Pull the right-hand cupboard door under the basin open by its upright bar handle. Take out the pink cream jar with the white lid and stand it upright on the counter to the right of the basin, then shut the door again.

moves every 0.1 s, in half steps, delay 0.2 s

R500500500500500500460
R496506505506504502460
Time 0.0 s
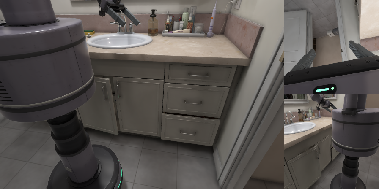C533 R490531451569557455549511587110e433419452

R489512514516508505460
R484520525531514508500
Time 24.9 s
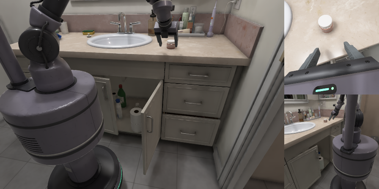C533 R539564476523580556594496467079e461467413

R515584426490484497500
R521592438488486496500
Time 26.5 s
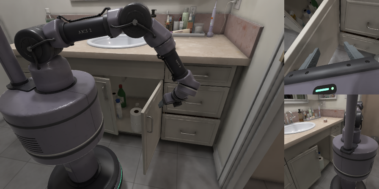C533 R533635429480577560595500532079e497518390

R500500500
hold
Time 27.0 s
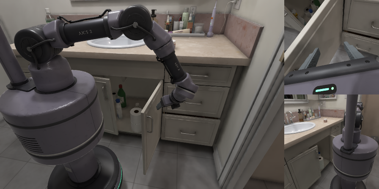C533 R531636429479577560594500533079e498520389

R450500508500502500500
R444500511500504500500
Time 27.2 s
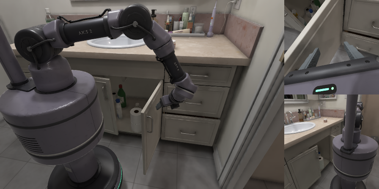C533 R530636429479577560594500533079e498519389

R429500519500506500500
R419498530500508500500
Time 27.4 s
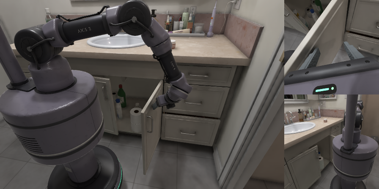C533 R524636430480577560595500532078e497515390

R413498540500508503500
R413500550500510503500
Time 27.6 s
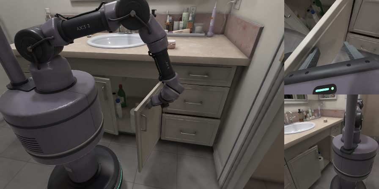C533 R517637432482577561596499529079e496511391

R416500560500512503500
R422500569502512501500
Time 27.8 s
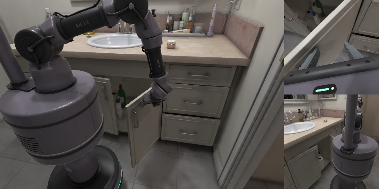C533 R508636436484577561597499526079e495507394

R431500573502512501500
R440500578500514500500
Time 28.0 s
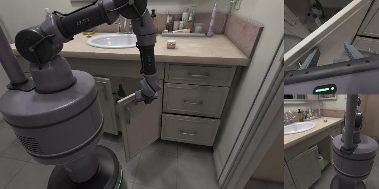C533 R499636442487577562598500521079e493505399

R451498580500512500500
R461498580503510500500
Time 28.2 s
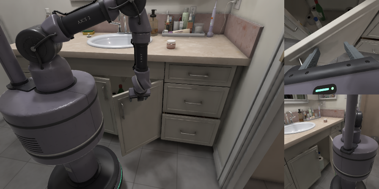C533 R491637450489577562599500517079e492504406

R470500577503510500500
R477500572503510500500
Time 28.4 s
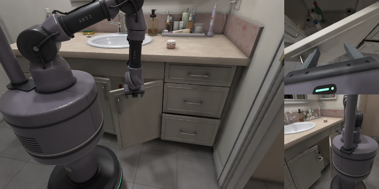C533 R485636459493578562599500512079e489503416

R485498568503508500500
R489498562503506500500
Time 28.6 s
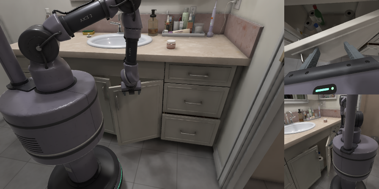C533 R482637467495578563600500508079e486504425

R494498552503504500500
R495500541502504501500
